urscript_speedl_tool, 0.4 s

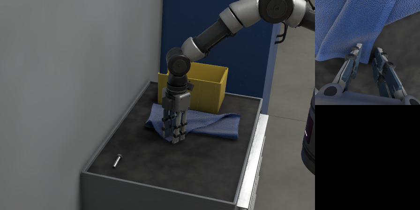R 89 893 1490, 0 100 0, 67 0 -74, 32. Camera 918, 2 47 88, 100 -4 0

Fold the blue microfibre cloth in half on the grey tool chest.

speedl(in_tool([0.000, -0.021, 0.006, 0.01, -0.01, 0.00]), a=5)
rq_move(254)
